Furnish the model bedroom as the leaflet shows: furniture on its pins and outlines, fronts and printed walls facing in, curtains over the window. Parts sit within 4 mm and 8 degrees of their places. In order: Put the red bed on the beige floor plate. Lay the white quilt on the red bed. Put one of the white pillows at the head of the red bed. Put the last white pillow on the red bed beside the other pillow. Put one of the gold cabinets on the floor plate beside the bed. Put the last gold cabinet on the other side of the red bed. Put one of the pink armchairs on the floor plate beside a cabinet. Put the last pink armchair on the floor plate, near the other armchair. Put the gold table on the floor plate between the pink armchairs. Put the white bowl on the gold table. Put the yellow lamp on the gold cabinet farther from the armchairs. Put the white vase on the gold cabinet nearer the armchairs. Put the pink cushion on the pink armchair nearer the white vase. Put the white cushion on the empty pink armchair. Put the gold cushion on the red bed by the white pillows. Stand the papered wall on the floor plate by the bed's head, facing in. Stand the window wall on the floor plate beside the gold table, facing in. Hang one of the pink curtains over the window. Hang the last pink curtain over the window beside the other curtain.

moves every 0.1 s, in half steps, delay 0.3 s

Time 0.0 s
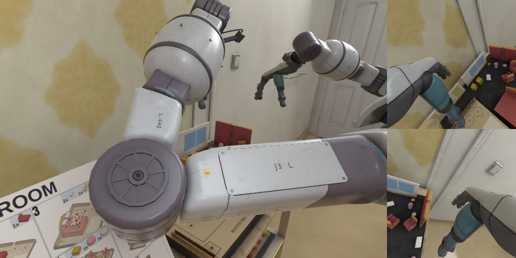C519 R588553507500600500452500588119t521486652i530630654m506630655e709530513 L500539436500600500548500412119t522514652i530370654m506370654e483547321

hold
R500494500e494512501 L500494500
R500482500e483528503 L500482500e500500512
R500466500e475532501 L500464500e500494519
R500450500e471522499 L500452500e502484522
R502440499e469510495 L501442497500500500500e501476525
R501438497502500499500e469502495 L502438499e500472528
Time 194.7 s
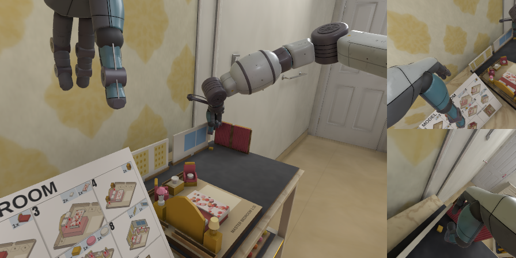C519 R529597513501600505536494593013t524534633i526582635m508554593e623494478 L466513333500600500564500423119t522514652i530370654m506370654e501492204

R502522501
hold
hold
hold
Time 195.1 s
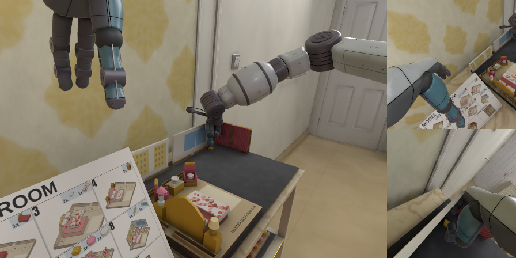C519 R529609513502600505536495593013t524534633i526582635m508554593e620501478 L466513333500600500564500423119t522514652i530370654m506370654e501492204

R498512499
R499524497
R501532498
R500530500
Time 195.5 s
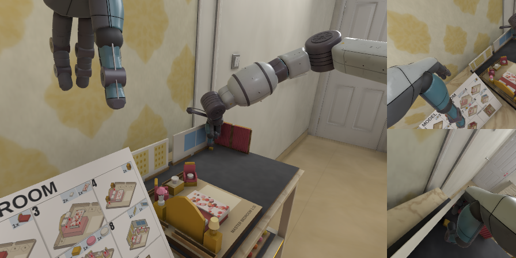C519 R529609513501600505536494593013t524534633i526582635m508554593e620501478 L466513333500600500564500423119t522514652i530370654m506370654e501492204

R500528500
R499526497
R500516500
hold
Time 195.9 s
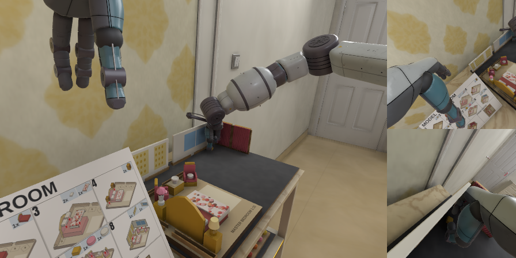C519 R529615513502600505536494593013t524534633i526582635m508554593e619504478 L466513333500600500564500423119t522514652i530370654m506370654e501492204

R502500501500502500500
R500500500t500502500i500499500
Rt500505500i500495500
hold
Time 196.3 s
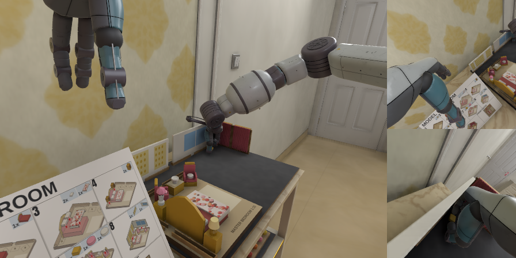C519 R529618512501600505536494593013t524534633i526582635m508554593e618506477 L466513333500600500564500423119t522514652i530370654m506370654e501492204

Ri500495500
Ri501495500
Rt500497500i500499500
Rt500500499i500498499m500500499
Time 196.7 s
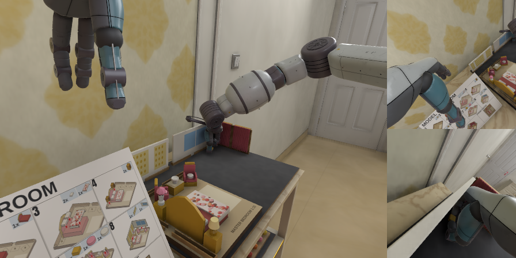C519 R529618512502600505537495593007t524539633i526578635m508554593e618506477 L466513333500600500564500423119t522514652i530370654m506370654e501492204

Rt501504497i501496497m500499496
Rt501506497i501494497
Rm500500496
Rt500506498i501493498m500500496
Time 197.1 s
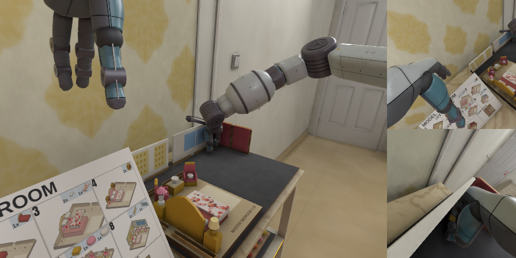C519 R529618512502600505537495593007t524537633i526576635m509554593e618506477 L466513333500600500564500423119t522514652i530370654m506370654e501492204

Rm500500496
Rm500500496
Rt501507498m500500496
R500486500m500500496
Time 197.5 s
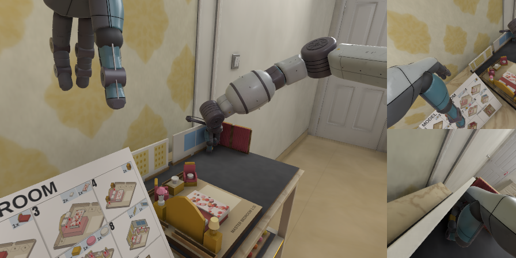C519 R529618512502600505537495593005t524539632i527574634m509554587e618506477 L466513333500600500564500423119t522514652i530370654m506370654e501492204

R500464500
R500438500m500501497
R499426497
R498420487500504500500e506454497
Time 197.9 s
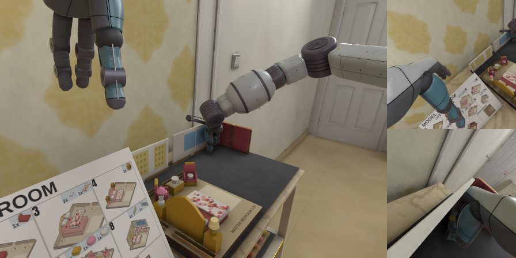C519 R529616512502600505537494593005t524539633i527574635m509554582e618506477 L466513333500600500564500423119t522514652i530370654m506370654e501492204

R495422474500512500500m500501498e495454492
R490428454498520499500e484458488
R486442436499526497500
R483448423499532497500
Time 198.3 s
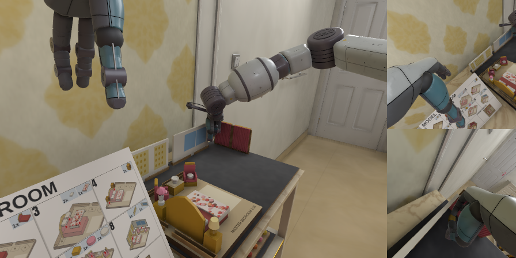C519 R529601511501600506538494592005t524539633i527574635m509555580e621498478 L466513333500600500564500423119t522514652i530370654m506370654e501492204

R482464408499538497500
R481474403498540499500
R479480397498542499500
R480488393499544497500e433504472
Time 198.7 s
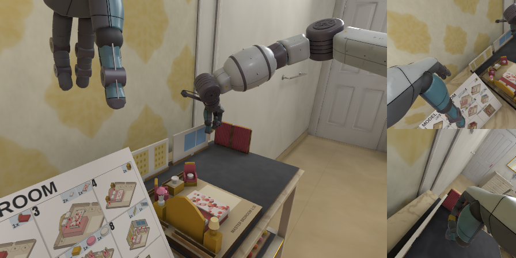C519 R527589498502600505555494583006t524539633i527574635m509556578e616491475 L466513333500600500564500423119t522514652i530370654m506370654e501491204

R477494389499546497500e424484460 Le500502500
R477498386498548496500e426484456
R478498385497548498500
R479500386498548499500
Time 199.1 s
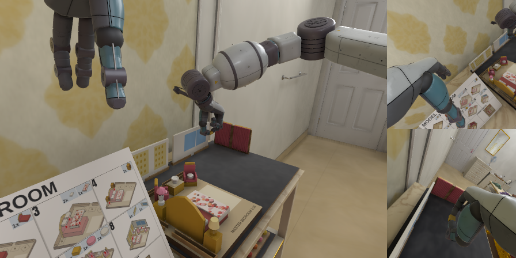C519 R523585477503600505577494563006t524539633i527574635m509556578e606491470 L466513333500600500564500423119t522514652i530370654m506370654e501492204

R479504386498548499500
R479504386497550498500
R478504385497550498500e450524471
R478502385498548499500e453518470
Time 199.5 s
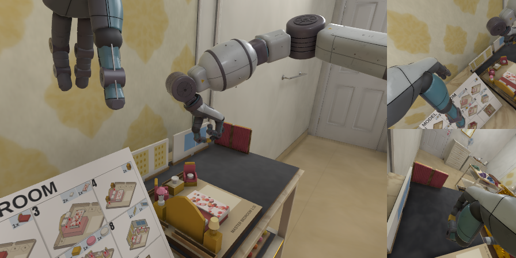C519 R519585454504600504594495535006t524539633i527574635m509556578e593490463 L466513333500600500564500423119t522514652i530370654m506370654e501492204

R479502383498548499500e462516473
R480502384498548499500e468518476
R479504386497548501500e468522479
R478510387496548500500e472524481 Le499506502
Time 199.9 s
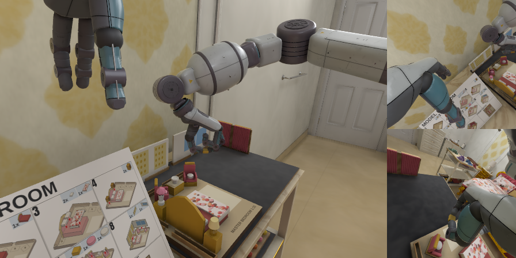C519 R515585431506600502600494502006t524539633i527574635m509556578e583494458 L466514333500600500564500423119t522514652i530370654m506370654e501492204

R479510390496546500500
R479512395497544501500e480530486
R484528398497542501500e483544490
R485538412497538501500e483542490
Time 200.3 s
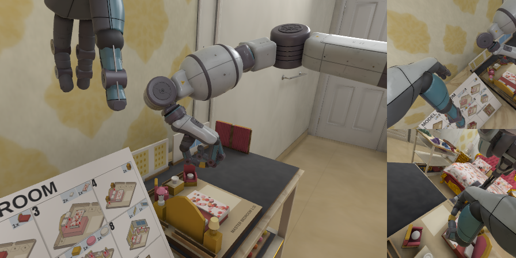C519 R511586408506600500595494469006t524539633i527574635m509556578e577498453 L466513333500600500564500423119t522514652i530370654m506370654e501492204

R486550425497532501500
R491562444497524501500
R493560468497516501500e493548496
R496548486e502550504
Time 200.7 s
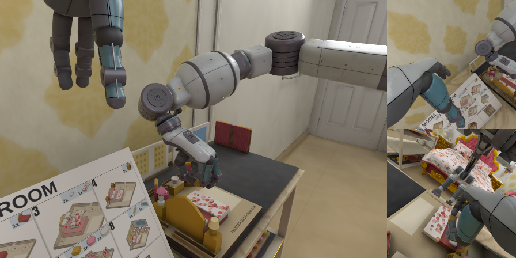C519 R507591389506600499583494445006t524539633i527574635m509556578e572503449 L466513333500600500564500423119t522514652i530370654m506370654e501491203

hold
R501506498
hold
hold
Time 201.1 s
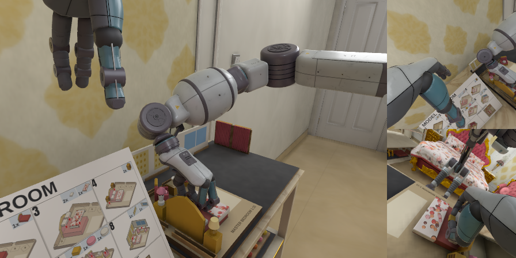C519 R506602383506600497578493437006t524539633i527574635m509556578e570513448 L466514333500600500564500423119t522514652i530370654m506370654e501491204

R501508498
R501512498498502499500
R501518498
R500516500
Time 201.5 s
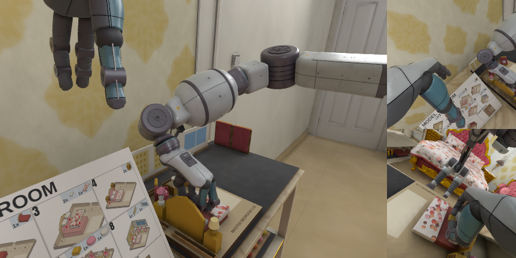C519 R506602383505600497578494437006t524539633i527574635m509556578e570514448 L466513333500600500564500423119t522514652i530370654m506370654e501492204

R500512500
hold
hold
hold
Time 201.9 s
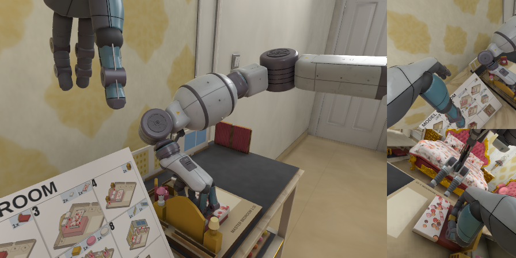C519 R507605383506600496577493437006t524539633i527574635m509556578e570516448 L466513333500600500564500423119t522514652i530370654m506370654e501492204

Rt501503499i501496498
Rt501500500i500499500
Rt500499500i500501500
hold
Rt500499500i500501500
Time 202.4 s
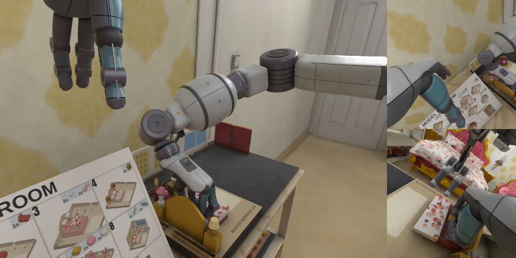C519 R506605382506600496577493437006t524539633i527574635m509556578e570516448 L466513333500600500564500423119t522514652i530370654m506370654e501492204

Rt500499500i500501500
Rt500497500i500503500
hold
Rt500499500i500503500m500499503
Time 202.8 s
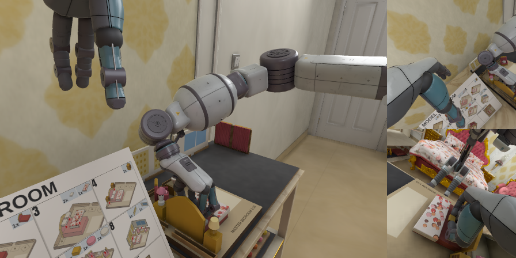C519 R506605382506600496577493437008t524537633i527576635m509556578e570516448 L466513333500600500564500423119t522514652i530370654m506370654e501492204

Rt500501500i499502500m500499507
R500486500500502500500m500501509
R500462500500504500500m500500508
R500440504500518500500m500500507
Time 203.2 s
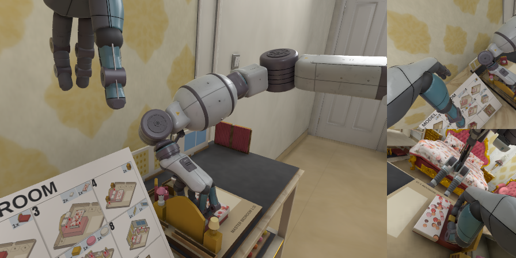C519 R506605383506600496577493437012t524535633i527579635m509555579e570516448 L466513333500600500564500423119t522514652i530370654m506370654e501492204

R499428509500540500500m500499505
R498430515498558499500m500500504
R499440518497568501500m500500502
R499456518497574501500
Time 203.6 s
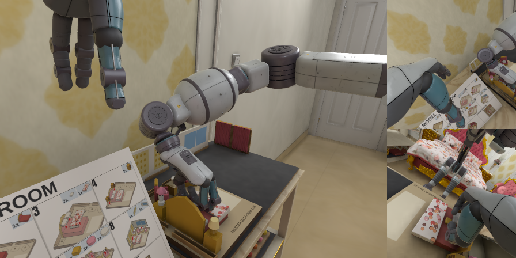C519 R506599383506600496574493433011t524536633i526580635m509555589e572513450 L466513333500600500564500423119t522514652i530370654m506370654e501492204

R500464516499576502500e576462552
R498470515499574502500e578454546
R499470513497574501500
R499470513497574501500
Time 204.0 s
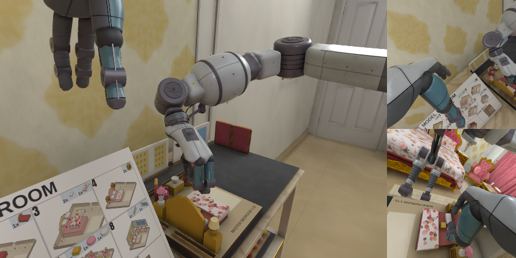C519 R506587385503600494538493408011t524536633i526580635m509554593e585505460 L466513333500600501564500423119t522514652i530370654m506370654e501492204

R498474515499576502500
R496478514499570502500
R498482511499562502500
R500490507499544502500
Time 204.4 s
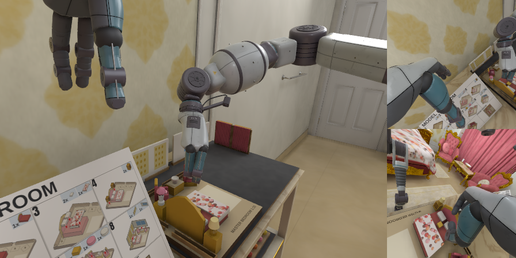C519 R505581388500600494487494401011t524536633i526580635m509554593e599495468 L466513333500600501564500423119t522514652i530370654m506370654e501492204

R500494504499522502500
R501500503499506502500
R499502502
hold
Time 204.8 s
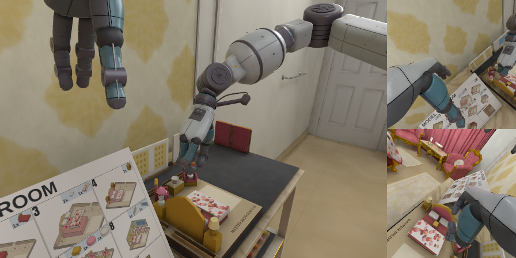C519 R505577391498600495447494415011t524536633i526580635m509554593e607479468 L466513333500600500564500423119t522514652i530370654m506370654e501492204

hold
hold
R501500498
R501500498
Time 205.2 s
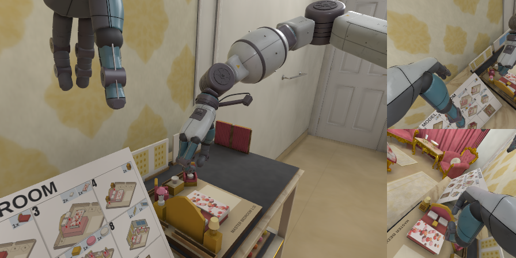C519 R505577391497600494445493417011t524536633i526580635m509554593e608478468 L466513333500600500564500423119t522514652i530370654m506370654e501492204

hold
hold
Rt500499502i500502503m500500501
Rt500492510i498512512m499500512
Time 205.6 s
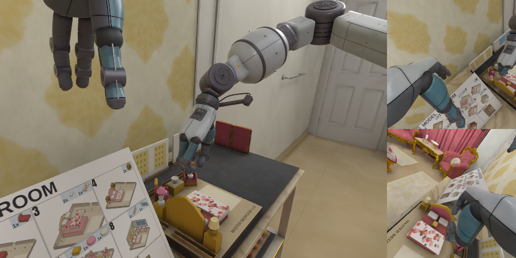C519 R505577391497600494445493417011t524536633i526580635m509554593e608478468 L466513333500600500564500423119t522514652i530370654m506370654e501492204

Rt501474519i500530519m498517541
Rt500462518i505541515m499545557
Rt498461509i507532506m501570546
Rt498474500i507518499m502552521
Rt498488498i505506498m502531502
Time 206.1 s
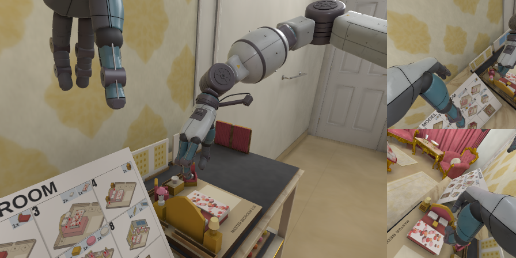C519 R505577391497600494445493417041t525520648i524602653m507560621e608478468 L466513333500600500564500423119t522514652i530370654m506370654e501492204

Rm501514500
Rm500509500
Rm500505500
hold
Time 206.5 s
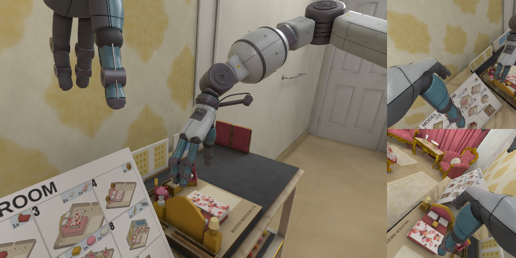C519 R505577391497600494445493417117t522487652i533626655m509623654e608478468 L466513333500600500564500423119t522514652i530370654m506370654e501492204

R496498502500508500500t500503501i500500499m500497500
R493496508499524502500t500506501i500497499m500493500
R488492512498536503500t499509501i500495499m500490500
R486490515497544505500t499511500i500494498m500489500
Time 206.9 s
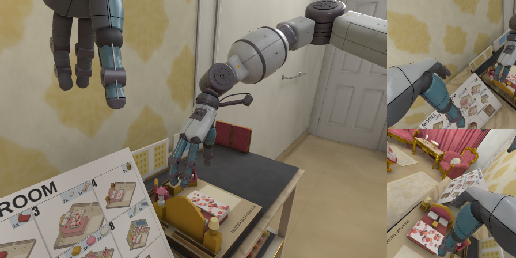C519 R505577391497600494445493417119t522486652i533624655m509630654e608478468 L466513333500600500564500423119t522514652i530370654m506370654e501492204

R485490514497546505500t499511500i500493499m500489500
R485490514497546505500t500511500i500492500m500489500
R485492514498546503500t500510500i500491500m500489500
R484492516498546503500t500511500i500490500m500489500
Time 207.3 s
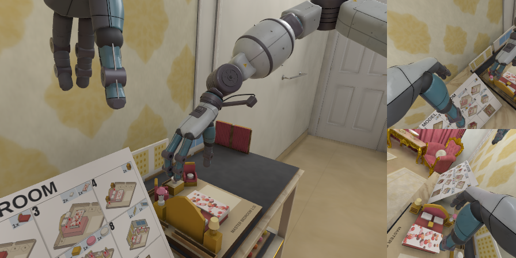C519 R502576393493600494425491434099t521498653i533616655m509618654e608466463 L466513333500600500564500423119t522514652i530370654m506370654e501492204

R482490519500544504500t500511500i500489500m500489500e459412397
R481492521501542503500t500511500i500489500m500489500e464436411
R479494525502540504500t500510500i500489500m500489500e466450420
R477496523502538501500t500509500i500489500m500489500e466462424
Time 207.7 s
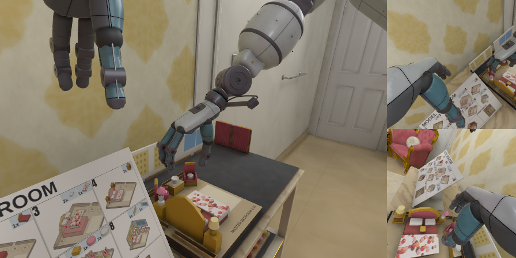C519 R499574396489599494409488461073t521511653i533605655m509604654e602444445 L466513333500600500564500423119t522514652i530370654m506370654e501492204

R473494526502534501500t500509500i500489500m500489500e468470432
R470496527502532501500t500509500i500489500m500489500e469480442
R467498529503528499500t500509500m500495500e469486449
R466498531501524498500t500510500i500495500m500495500e470492457
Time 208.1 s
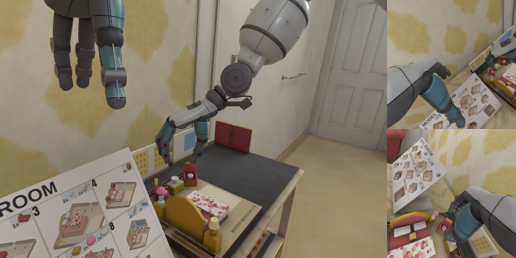C519 R494572402487599497402486488048t521523653i533591655m509590655e595434430 L466513333500600500564500423119t522514652i530370654m506370654e501492204

R462498533501522498500t500500499i500499500m500499500e471496459
R464500534501522498500t501503499i500496499m500495499e471502467
R464502534502524497500t500501500i500498500m500498500e474506478
R463498536502524497500e478510487
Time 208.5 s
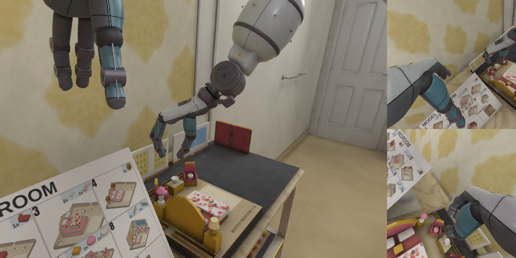C519 R487572408487599500401487507028t521534653i533582655m509582655e589431420 L466513333500600500564500423119t522514652i530370654m506370654e501492204

R462500533501522498500t500503500e479514492
R464500534501522498500t500503499i500498499m500498499e480516495
R464498534499522497500t500501500i501500500m501500500e480516498
R462498533499522497500t500501500i500499500m500499500e480518498
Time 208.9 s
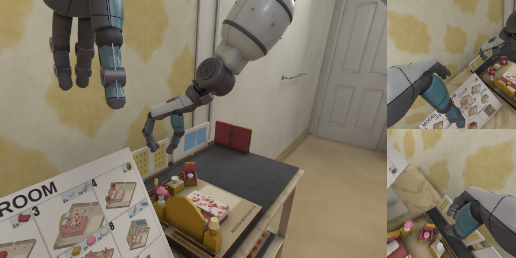C519 R480572415489599502403489523024t521535653i533580655m509580654e584433416 L466513333500600500564500423119t522514652i530370654m506370654e501491204

R461498535501522498500t500505499i500497499m500497499e479520499
R463498536501522498500t501511497i499494498m499495498e480522502
R463498536499522497500t500499500i500501500m500501500e480524507
R464504534499524497500e480530514
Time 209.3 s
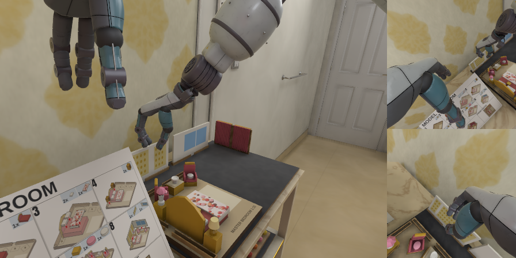C519 R472572422492600503408491537022t522537653i534579654m509579654e580436415 L466513333500600500564500423119t522514652i530370654m506370654e501492204

R462508533498524499500t499493502e482538527
R463514536500522500500e485548537
R466524534501518498500e485556545
R477536523501514498500e487558546
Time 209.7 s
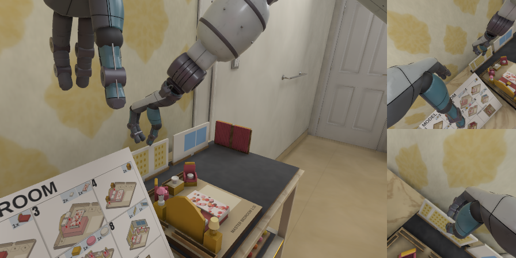C519 R465572429494600503415493552020t522538652i533578654m509578654e576441416 L466513333500600500564500423119t522514652i530370654m506370654e501492204

R486532515500510500500e490546536
hold
hold
R499498497
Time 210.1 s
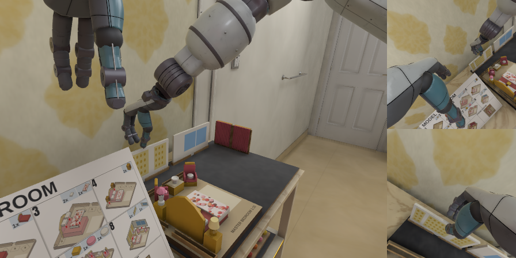C519 R459577435496600503421495562022t521536653i533579654m509579654e573451424 L466513333500600500564500423119t522514652i530370654m506370654e501492204

hold
hold
hold
R501500503
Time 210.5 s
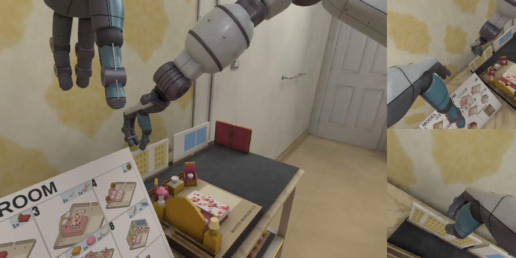C519 R459578435496600504422494562022t521536653i533579654m509579654e572454426 L466513333500600500564500423119t522514652i530370654m506370654e501492204

R501500503
hold
hold
hold
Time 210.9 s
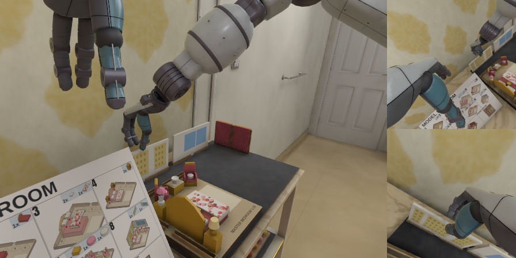C519 R459579436496600504422494562022t521536653i533579654m509579654e572454426 L466513333500600500564500423119t522514652i530370654m506370654e501492204

R499516502e500520519
R501534503e503540539
R501546503500500500500e504554549
R501538503e506550545
R500524500e503534527
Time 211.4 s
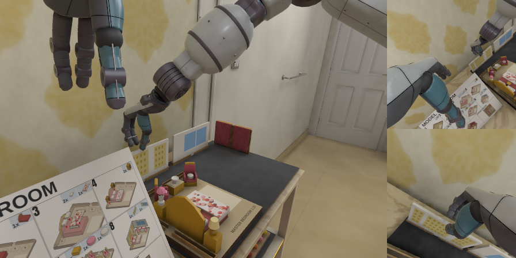C519 R459579436496600504422494562022t521536653i533579654m509579654e573456428 L466513333500600500564500423119t522514652i530370654m506370654e501492204

hold
hold
Rt500502500m500499500
Rt500505500i500496500m500496500
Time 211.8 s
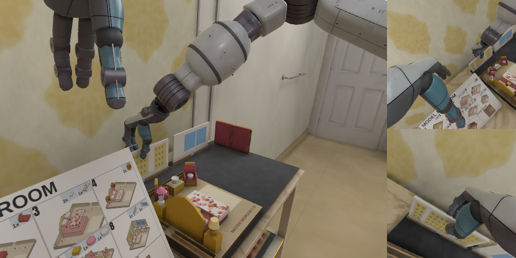C519 R459587436496600504422494562022t521536653i533579654m509579654e573465436 L466513333500600500564500423119t522514652i530370654m506370654e501492204

hold
Rt500504500m500496500
Rt500504500i500496500m500496500
Ri500496500m500496500
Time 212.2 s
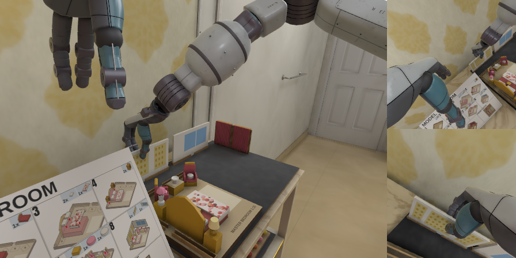C519 R459587436496600504422494562020t521538653i533578654m509578654e573465436 L466513333500600500564500423119t522514652i530370654m506370654e501492204

Rt500504500m500496500
Rt500504500i500496500m500496500
Rt500504500i500496500m500496500
Rt500499500i500496500m500501500
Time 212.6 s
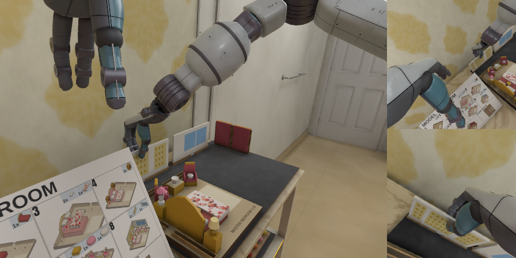C519 R459587436496600504422494562009t522543653i534573654m509572654e573465436 L466513333500600500564500423119t522514652i530370654m506370654e501492204

Rt500507498i499498499m500497499
Rt501515495i499496498m499494497
Rt502521493i498493497m499491496
hold
